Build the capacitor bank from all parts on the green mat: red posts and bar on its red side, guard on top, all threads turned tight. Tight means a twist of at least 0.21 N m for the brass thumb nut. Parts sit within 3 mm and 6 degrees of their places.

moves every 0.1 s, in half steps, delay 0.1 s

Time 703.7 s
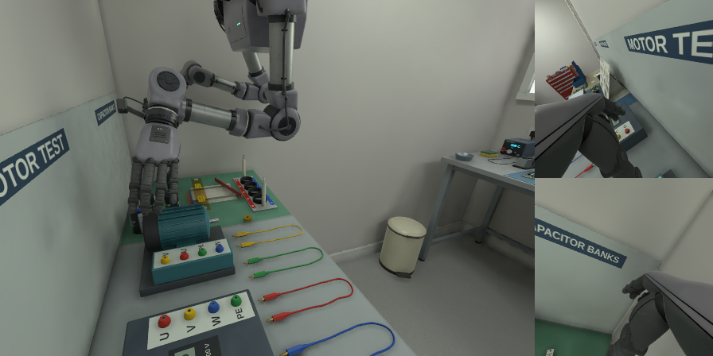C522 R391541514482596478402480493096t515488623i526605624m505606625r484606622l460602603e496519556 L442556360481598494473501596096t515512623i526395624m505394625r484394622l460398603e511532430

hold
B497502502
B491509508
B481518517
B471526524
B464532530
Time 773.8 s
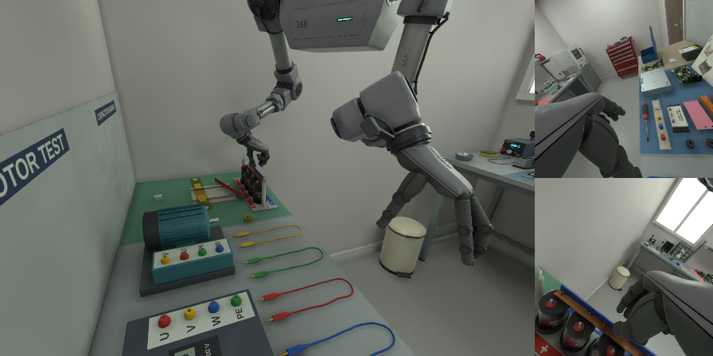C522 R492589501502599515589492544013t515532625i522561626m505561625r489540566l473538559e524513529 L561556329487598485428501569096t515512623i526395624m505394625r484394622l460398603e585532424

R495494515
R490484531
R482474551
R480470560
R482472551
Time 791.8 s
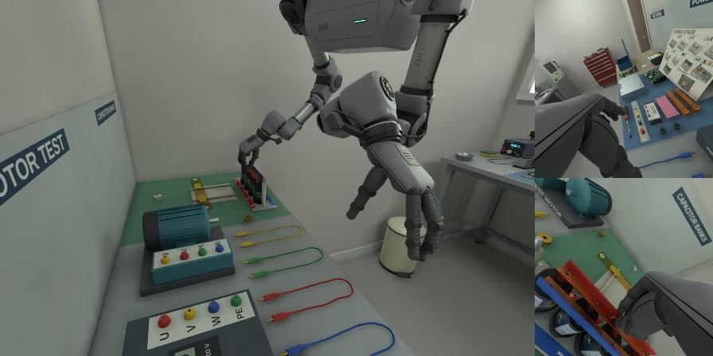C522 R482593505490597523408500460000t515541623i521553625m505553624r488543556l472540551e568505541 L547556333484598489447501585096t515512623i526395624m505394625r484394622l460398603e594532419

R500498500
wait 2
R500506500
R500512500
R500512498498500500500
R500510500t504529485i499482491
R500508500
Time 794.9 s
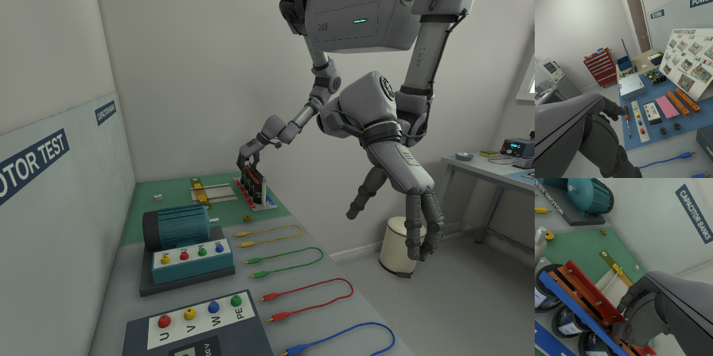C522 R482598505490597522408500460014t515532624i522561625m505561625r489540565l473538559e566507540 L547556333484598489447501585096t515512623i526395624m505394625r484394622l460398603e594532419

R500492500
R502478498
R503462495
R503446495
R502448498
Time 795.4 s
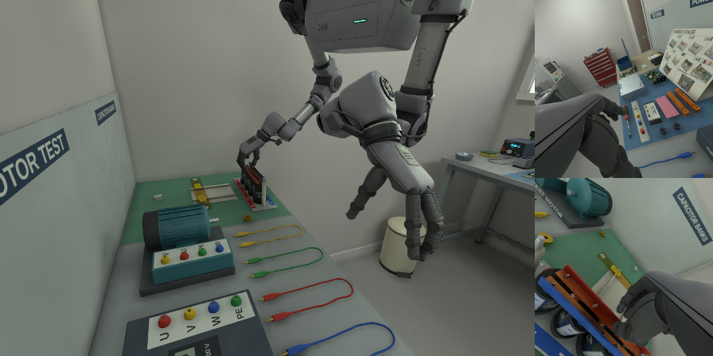C522 R482592504490597522408500460013t515532624i522561625m505561625r489540566l473538559e569504541 L547556333484598489447501585096t515512623i526395624m505394625r484394622l460398603e594532419

R500464500
R498482500
R500494500
R500498500
hold
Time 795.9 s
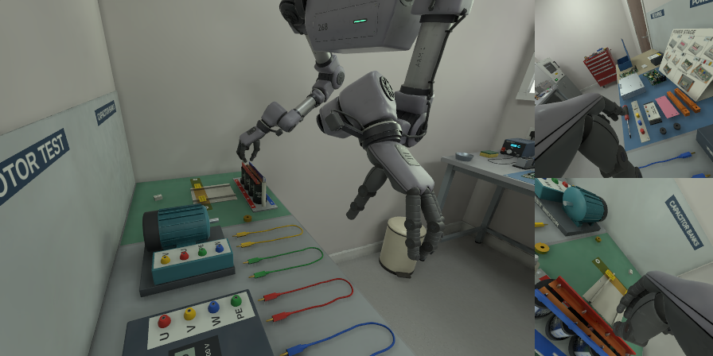C522 R482585504490597522408500460013t515532624i522561625m505561625r489540566l473538559e570502542 L547556333484598489447501585096t515512623i526395624m505394625r484394622l460398603e594532419

hold
hold
B501500500
B507502495
B518506487
B531510478
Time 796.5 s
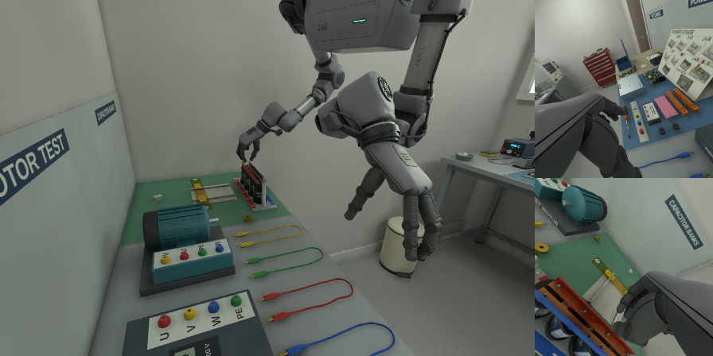C522 R481585503491597522408500462013t515532624i522561625m505561625r489540566l473538559e570502540 L543556331483598489449501586096t515512623i526395624m505394625r484394622l460398603e591532416

B542513470
B551516463
B557518459
B561518456
B560518457
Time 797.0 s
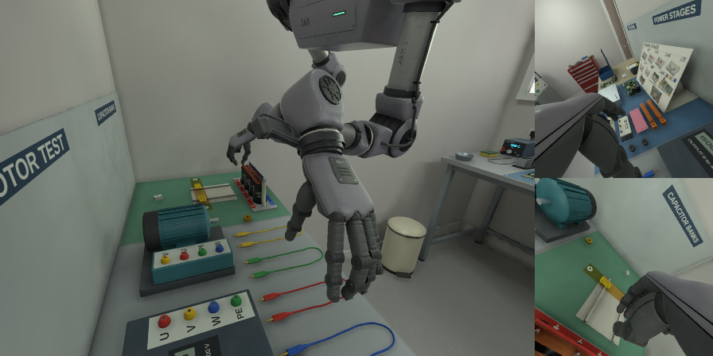C522 R470585491493597523403499475013t515532624i522561625m505561625r489540566l473538559e563502516 L508556312482598491461501592096t515512623i526395624m505394625r484394622l460398603e567532390

B556517460
B550515464
B541512471
B528509479
B516505488
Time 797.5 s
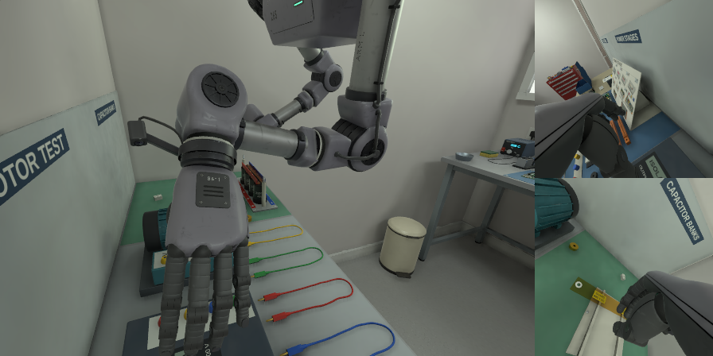C522 R459585482496597524401500487013t515532624i522561625m505561625r489540566l473538559e555502495 L475556300481598494473501596096t515512623i526395624m505394625r484394622l460398603e544532370

hold
hold
hold
hold
hold
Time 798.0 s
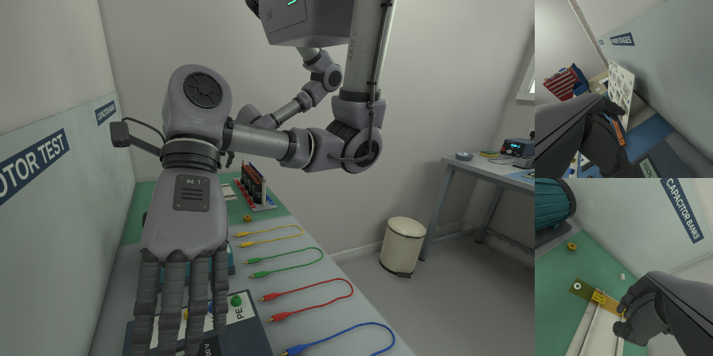C522 R459585482497597524401500487013t515532624i522561625m505561625r489540566l473538559e554502494 L474556300481598494473501596096t515512623i526395624m505394625r484394622l460398603e543532369

hold
Ri500502501
Rt500491502i501512503m500493494
Rt499476503i502527503m500483478
Rt500464500i504536499m500485463
Rt500465496i503530496m500492464
Rm500500475
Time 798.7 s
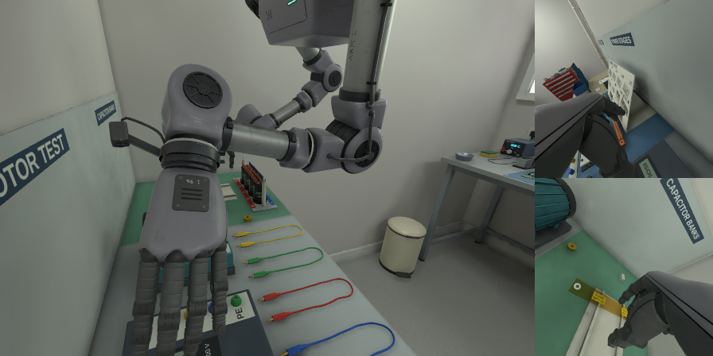C522 R459585482497597524401500487050t515504627i525593627m505543593r489540566l473538559e554502494 L474556300481598494473501596096t515512623i526395624m505394625r484394622l460398603e542532369

Rm500500487
hold
Ri500501500
hold
hold
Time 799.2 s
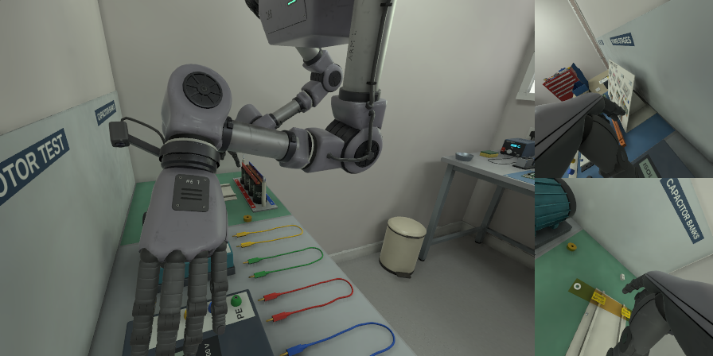C522 R459585482497597524401500487071t515488623i526605624m505543575r489540566l473538559e554502494 L474556300481598494473501596096t515512623i526395624m505394625r484394622l460398603e542532369

Rt501502501i500498501
R496498501498506498500t500510502i499493501
R492496502494512499500t500513502i499490501
R480494502489518498500t500514501i499489500
R466494505485524499500t500510500
R452496506484530499500t500509499i499494499
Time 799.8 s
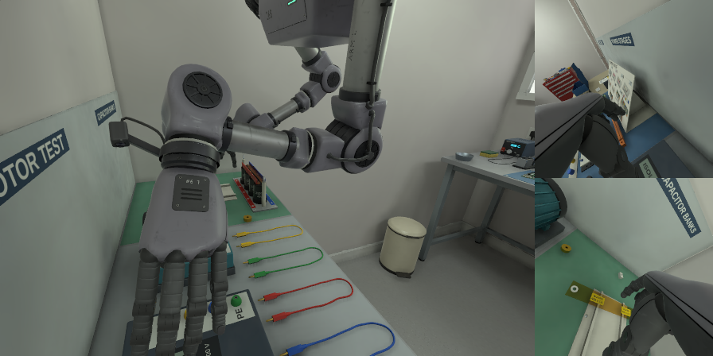C522 R456584482500598518400500498050t515503625i525592626m505543575r489540566l473538559e551504496 L474556300481598494473501596096t515512623i526395624m505394625r484394622l460398603e542532369

R444498506482534500500t500509500i499493500
R438500505482534500500t500510500i499491500
R436502508482532502500t500511500i499490500
R432506509482532504500t500509500i499489500
R430508509482532504500t500507500i499489500
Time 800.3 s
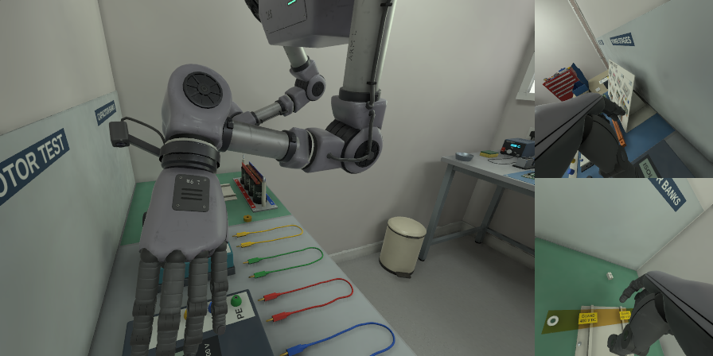C522 R440584483502600500404502528029t515517625i523579626m505543575r489540566l473538559e536512501 L474556300481598494473501596096t515512623i526395624m505394625r484394622l460398603e542532369

R432510507483532506500t500499500i500496500
R430512507483534506500t500506498i499491498m500500498r500500499l500500499
R432518507483534508500t500499500i500498500m500500499r500500501l500500501
R432520507486532509500t500503500i500497500r500500501l500500501
R432524507486532509500t500506499i499495499r500499500l500500501
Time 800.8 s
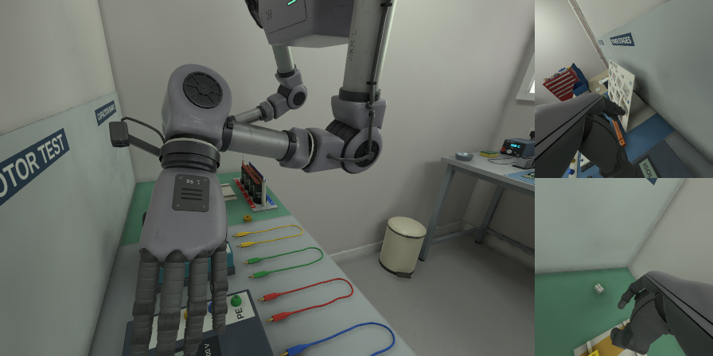C522 R422588485494599484417504555019t515522624i522569625m505543573r489540566l473538559e520520499 L474556300481598494473501596096t515512623i526395624m505394625r484394622l460398603e542532369

R431526505484534512500t502520495i499482494m500500497r500500497l500500497
R435532504486532511500t500500501i500501501m500500501r500500499l500500499
R435540504486532511500t500502500i500499500m500500501
R437548501488532513500t499491502i501510503m500500502r500500502l500500502
R443558500489534515500l500500501
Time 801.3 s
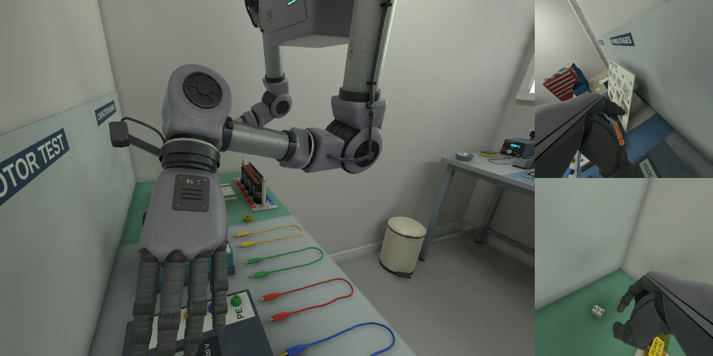C522 R403597485478594475436506577007t516530623i522562624m505543574r489540565l473538559e505527490 L474556300481598494473501596096t515512623i526395624m505394625r484394622l460398603e542532369

R453566498491530514500
R464568495492526512500
R478556494494518510500
R491538496497510505500
R498520500
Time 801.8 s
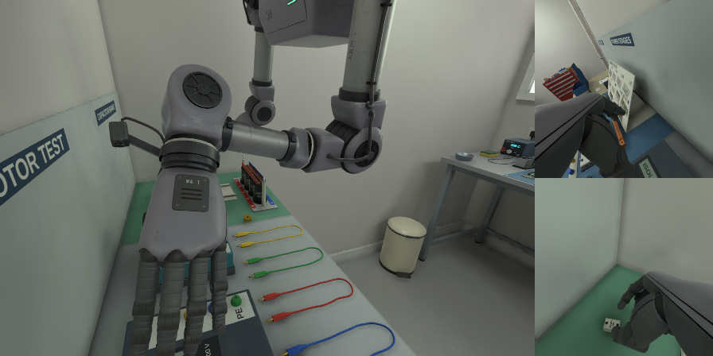C522 R392612484463589474455507589015t515525624i522568626m505543574r489540566l473538559e493531479 L474556300481598494473501596096t515512623i526395624m505394625r484394622l460398603e542532369

hold
hold
hold
hold
R498516498500502502500
R495530497
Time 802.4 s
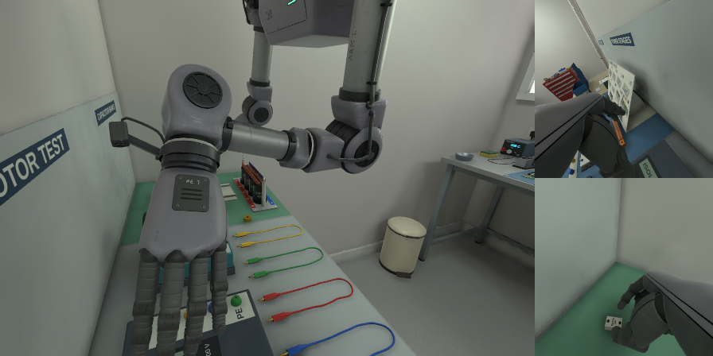C522 R392615484462589475456506590015t515525624i522568626m505543574r489540566l473538559e491531478 L474556300481598494473501596096t515512623i526395624m505394625r484394622l460398603e542532369

R492534493
R493528495
R497518497
hold
R500500500
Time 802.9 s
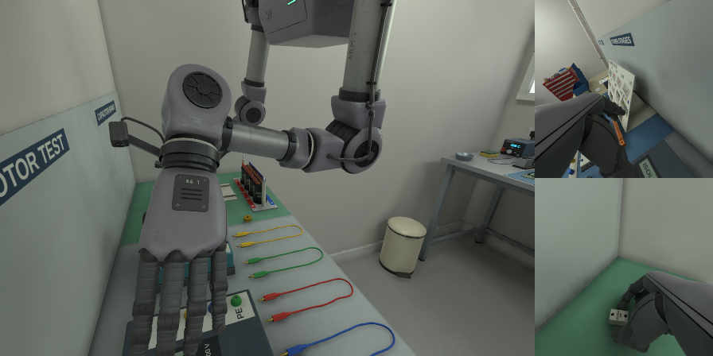C522 R391621483462589475456506590015t515525624i522568626m505543574r489540566l473538559e486531475 L474556300481598494473501596096t515512623i526395624m505394625r484394622l460398603e542532369

hold
Rt500501500i500499500
Rt500505500i499495500
Rt500508500i499492500
Rt500507500i499492500
Rt501504499i500495498m500500499r500500499
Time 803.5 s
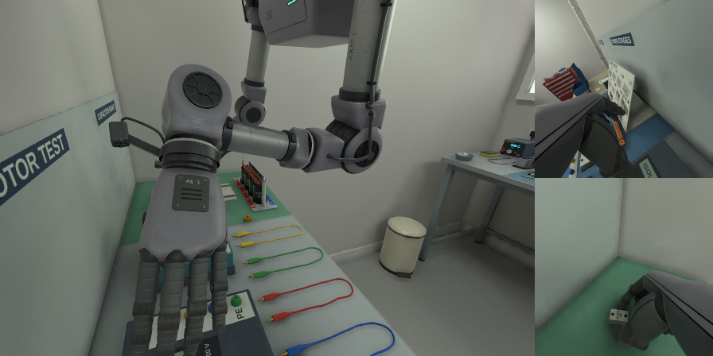C522 R390621483462589475456506590007t515531624i522562626m505543574r489540566l473538559e486531475 L474556300481598494473501596096t515512623i526395624m505394625r484394622l460398603e542532369

Rt501511497i499489496m500500497r500500497l500500498
Rt502518494i499483493
Rt502518494i499483493m500500497r500500497l500500497
R500498500t503518494i498483493m500500497r500500497
R500486502m500500497r500500497l500500498
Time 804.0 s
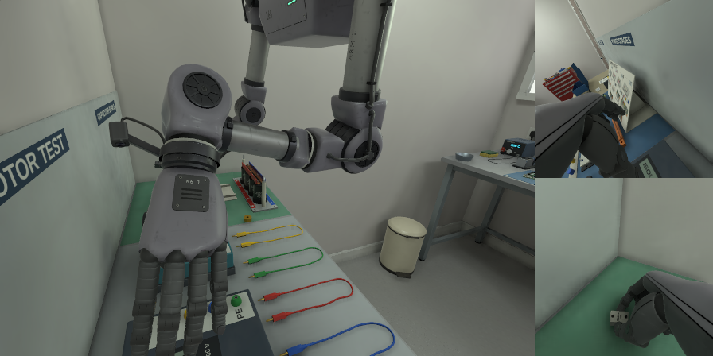C522 R390621483462589475456506590003t513533623i522559625m505543570r489540562l473538557e486531475 L474556300481598494473501596096t515512623i526395624m505394625r484394622l460398603e542532369

R499470506t505518494m500500497r500500497l500500498
R499452523506498499500m500500497r500501497l500500498
R501442541509496496500
R517448552512488487500m500500497r500501498l500501498
R532462554514480481500
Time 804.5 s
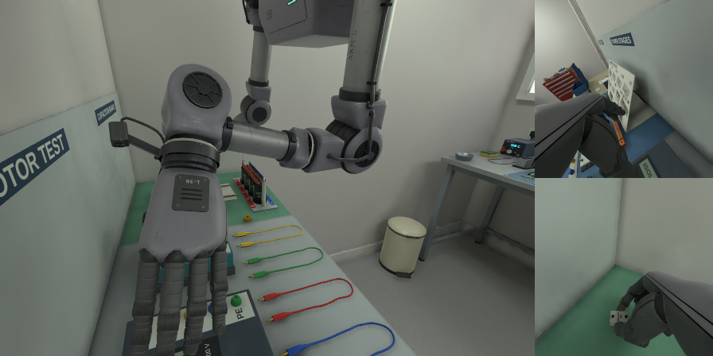C522 R391610490464591478454503589003t513533624i522559625m505543566r488541558l473538554e493530484 L474556300481598494473501596096t515512623i526395624m505394625r484394622l460398603e542532369

R541476546513474477500
R541486536509472476500m500501498r500501499l500501498
R541492530507472476500
R541494528507470478500
R540496522506470478500
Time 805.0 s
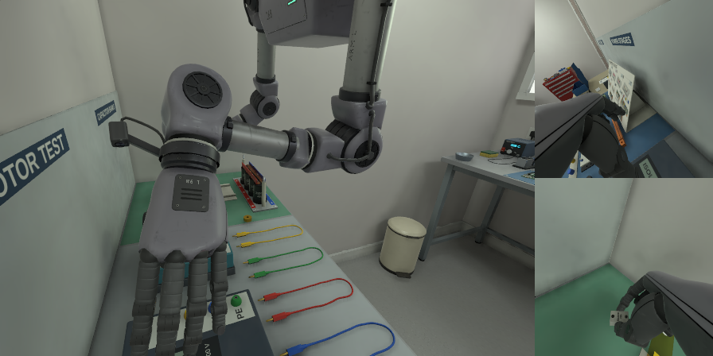C522 R403605501489598482435507576003t513533624i522559625m505544563r488542556l472539551e500525498 L474556300481598494473501596096t515512623i526395624m505394625r484394622l460398603e542532369

R541498518504468479500
R540498516504468481500
R540498514504468481500
R539498512502468481500
R541498512500468482500
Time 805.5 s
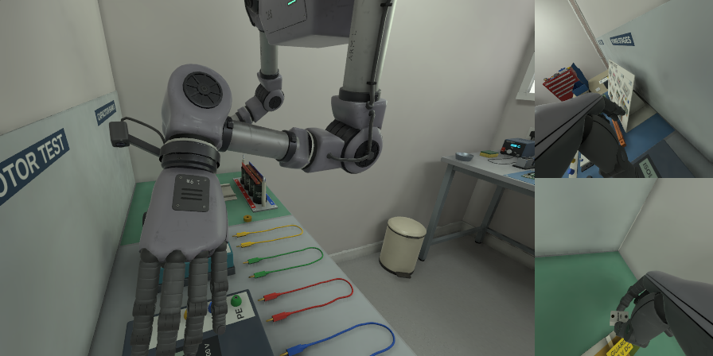C522 R414605505512598486418518554003t513533624i522559625m505544563r488542556l472539551e504519507 L474556300481598494473501596096t515512623i526395624m505394625r484394622l460398603e542532369

R541498510500466482500
R539498508500466482500
R538496506498466482500
R540494506499466484500t506518494m500501500r500501499l500501500
R540496506499466484500
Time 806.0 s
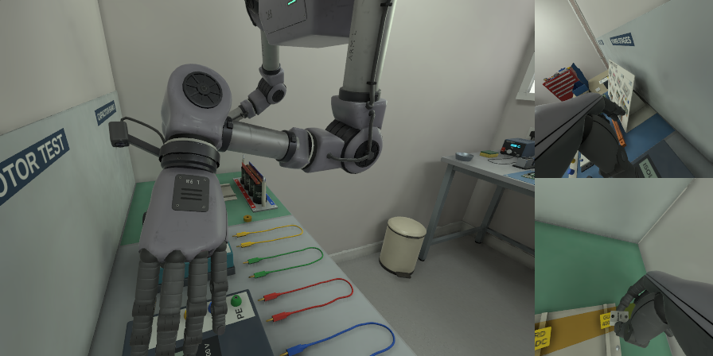C522 R426604508532595493409532526003t513533624i522559625m505544563r488542556l472539551e506512516 L474556300481598494473501596096t515512623i526395624m505394625r484394622l460398603e542532369

R540496504497466484500
R538494504495466487500
R539494502495466487500
R539494502495466487500
R539494502493466487500
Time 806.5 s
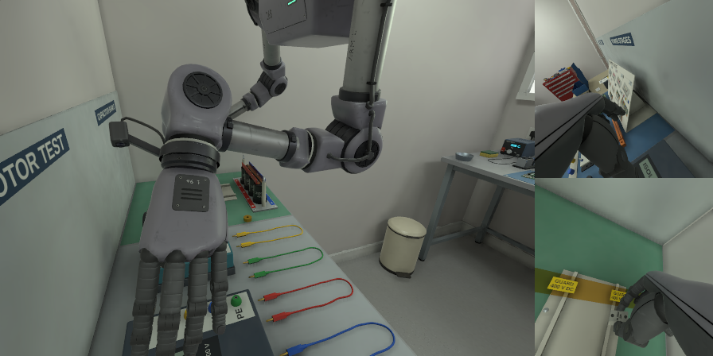C522 R437602509544590503410544496004t515533624i522560625m505545563r488543555l472540551e507506523 L474556300481598494473501596096t515512623i526395624m505394625r484394622l460398603e542532369

R539494502493466487500
R539492500491466488500
R539492500491466488500
R539492500490466490500
R538490498490466490500
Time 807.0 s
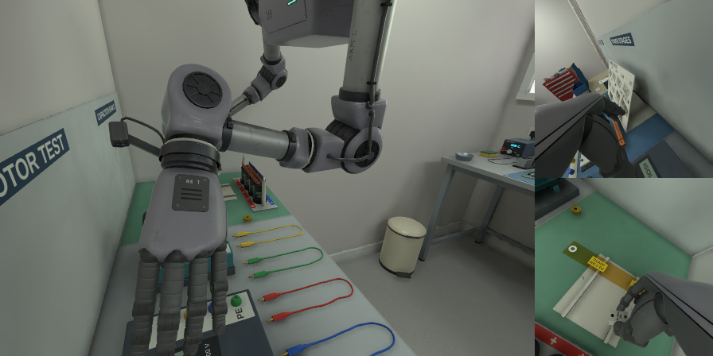C522 R448600510551585513422552465004t515533624i522560625m505545563r488543555l472540551e507499529 L474556300481598494473501596096t515512623i526395624m505394625r484394622l460398603e542532369

R538490498490466490500
R538490498488466490500
R538490498486466491500
R538488498486468491500
R538488496484468493500
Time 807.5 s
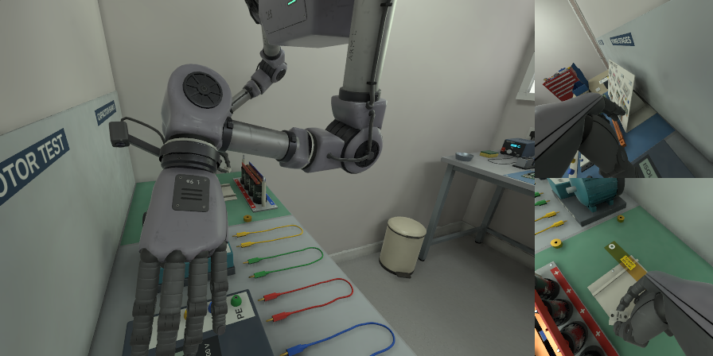C522 R459598509553582520442552437004t515533624i522560625m505545563r488543555l472540551e506493533 L474556300481598494473501596096t515512623i526395624m505394625r484394622l460398603e542532369

R538488496482466494500
R536488496482466494500
R538486496482468494500
R538486494482470494500
R538486494481470496500
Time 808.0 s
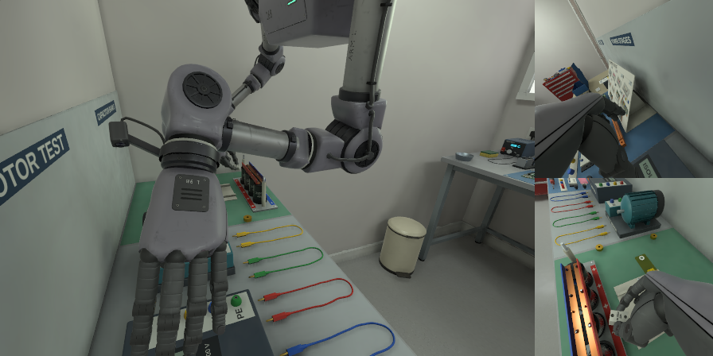C522 R469594508551583523468543416004t515533624i522560625m505545563r488543555l472540551e504487537 L474556300481598494473501596096t515512623i526395624m505394625r484394622l460398603e542532369

R537484492479468496500
R535484492479470496500
R535486490477472497500
R535486490475472497500
R535486490475472499500
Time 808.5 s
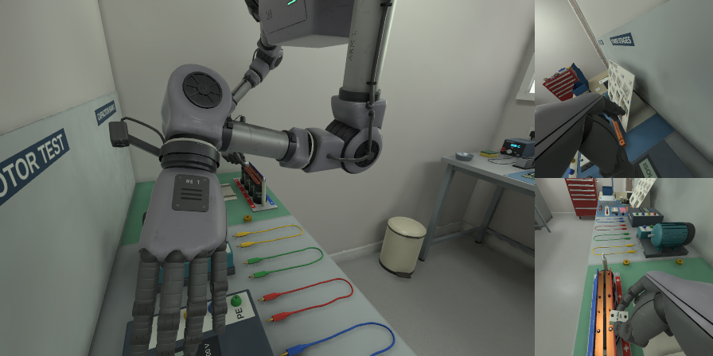C522 R479590506547586520495525403004t515533624i522560625m505545563r488543555l472540551e502481540 L474556300481598494473501596096t515512623i526395624m505394625r484394622l460398603e542532369

R533490491477476499500
R529496492477480499500
R517506492485486499500
R507514494492492500500
R503514497
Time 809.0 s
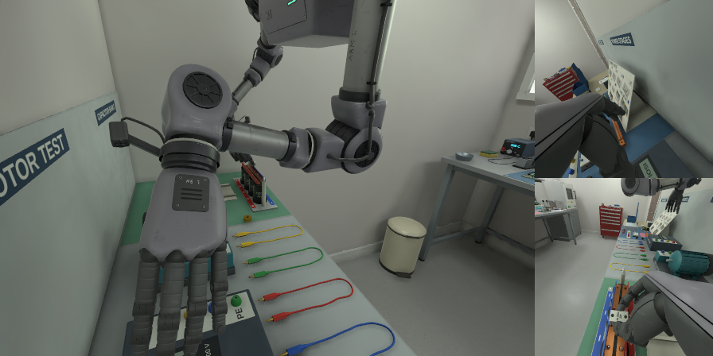C522 R485590503544589513514507401004t515533624i522560625m505545563r488543555l472540551e504483539 L474556300481598494473501596096t515512623i526395624m505394625r484394622l460398603e542532369

R502508500
hold
hold
hold
R500502500502502500500
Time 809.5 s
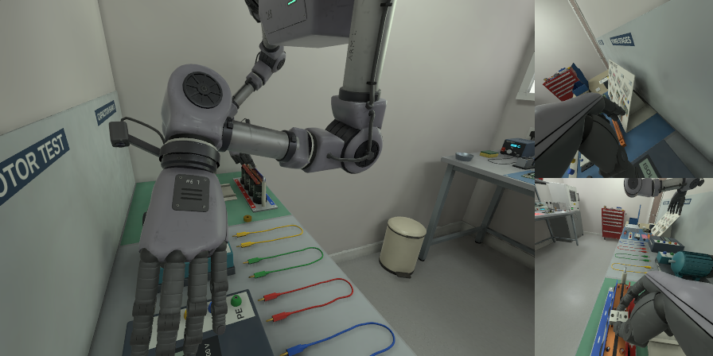C522 R486591503544589512514507401004t515533624i522560625m505545563r488543555l472540551e505485538 L474556300481598494473501596096t515512623i526395624m505394625r484394622l460398603e542532369

R500504500502504502500
R498508502503504503500
R498508502503504503500
R498512500502504502500
R500516500
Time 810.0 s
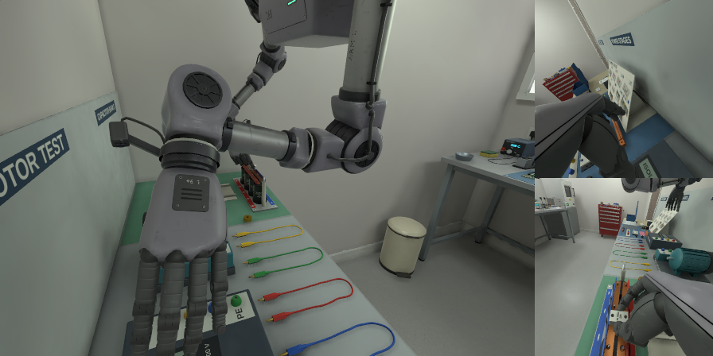C522 R485593503543589513510509401004t515533624i522560625m505545563r488543555l472540551e507486537 L474556300481598494473501596096t515512623i526395624m505394625r484394622l460398603e542532369

R500520500
R500520500
R500514500
Rt504519493
R500502500
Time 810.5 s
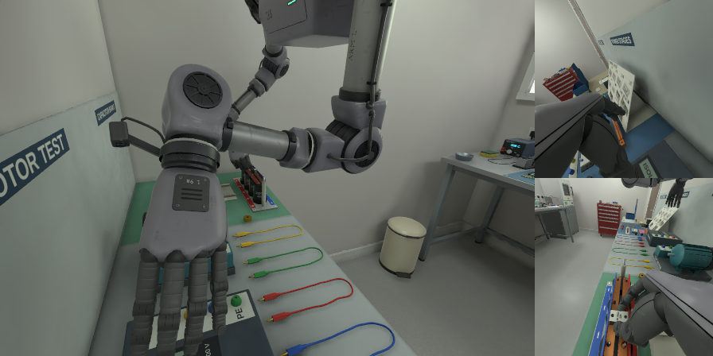C522 R485597503543589512510509401004t515533624i522560625m505545563r488543555l472540551e509491534 L474556300481598494473501596096t515512623i526395624m505394625r484394622l460398603e542532369

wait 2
Rt503514495i499487495
Rt501505499i500496499
Rt500499500i500501500
hold
Rt500499500
Ri500501500
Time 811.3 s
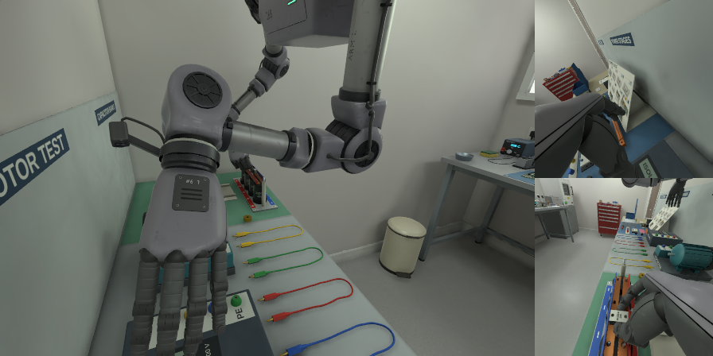C522 R485597503543589513510509401007t514531624i522562625m505545563r488543555l472540551e509491534 L474556300481598494473501596096t515512623i526395624m505394625r484394622l460398603e542532369

Rt500497500i500503500
hold
Rm500500501r500499501l500500501
Rt501498500i500501500m500499505r500498505l500499504
Ri500501500m500498507r500497506l500499504
